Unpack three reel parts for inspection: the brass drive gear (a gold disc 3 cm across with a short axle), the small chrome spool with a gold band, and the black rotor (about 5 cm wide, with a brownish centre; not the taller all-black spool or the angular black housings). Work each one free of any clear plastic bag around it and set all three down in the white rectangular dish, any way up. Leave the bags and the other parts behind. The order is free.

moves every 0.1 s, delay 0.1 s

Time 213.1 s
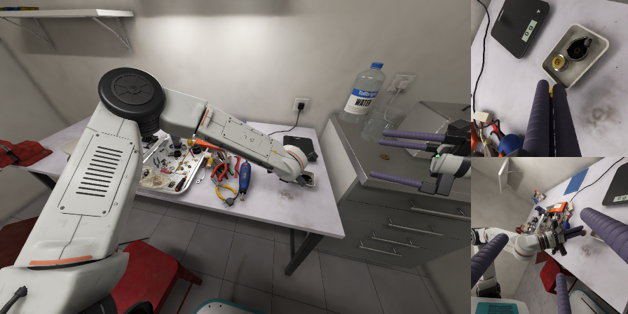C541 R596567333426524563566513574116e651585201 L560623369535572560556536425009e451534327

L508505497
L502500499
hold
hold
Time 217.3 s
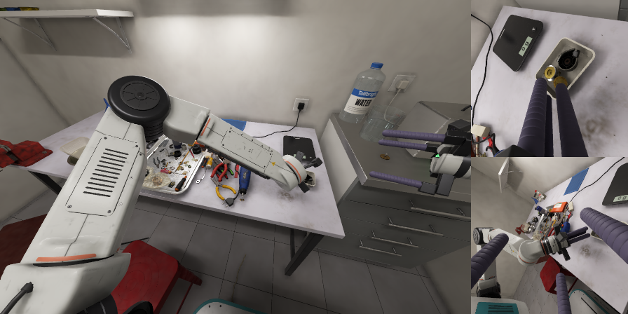C541 R596567333426524563566513574116e651585201 L566624367544564563553538424017e451537328

L499500499
hold
hold
L492493500501499500513
L484486500501498500500
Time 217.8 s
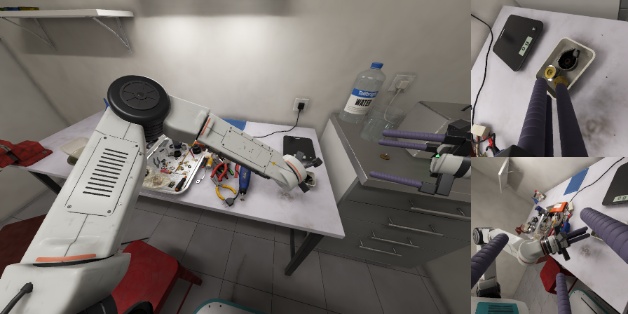C541 R596567333426524563566513574116e651585201 L566624366544564563553538424017e451537328

L476480501501496499500
L469477503501495499500e474488494
L461476506501494500500e468488492
L455478509501493500500e465487490
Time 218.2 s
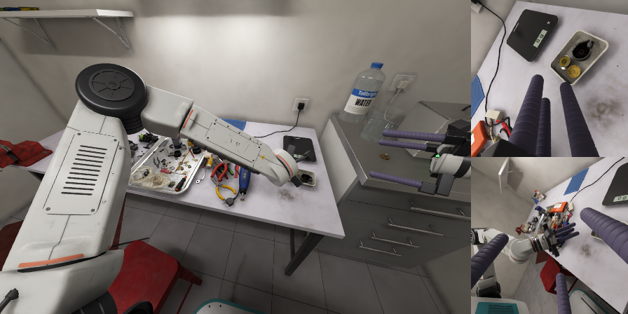C541 R596567333426524563566513574116e651585201 L554615368541563566557539428030e442531326

L451483512501493499500e462492491
L449488514502493499500e460497491
L447492515502493500500e460500490
L448492516501493500500e461502489
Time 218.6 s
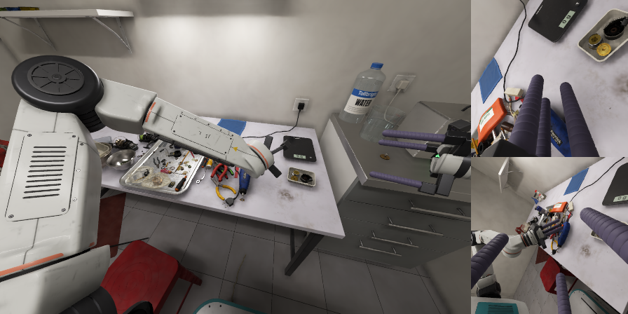C541 R597567333426524563566513574116e651585201 L533609373535561571565540435030e425528321

L448492516501493500500e461504488
L448493515502493500500e461506487
L447493514502492499500e461508485
L446494513501492499500e461510483
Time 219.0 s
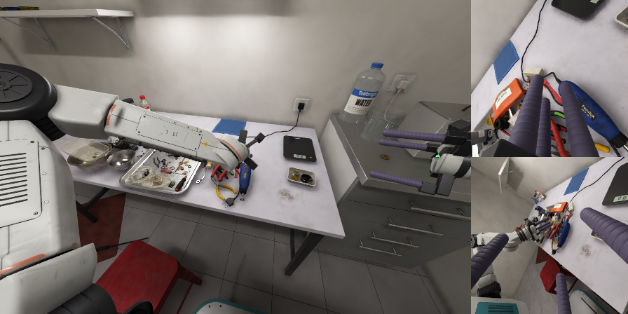C541 R597567333426524563566513574116e651585201 L511606380527559576571540443030e406530316

L446496510501493500500e462513482
L446496508501493500500e462515480
L446498507500493500500e462518478
L446500504498494500500e462521475
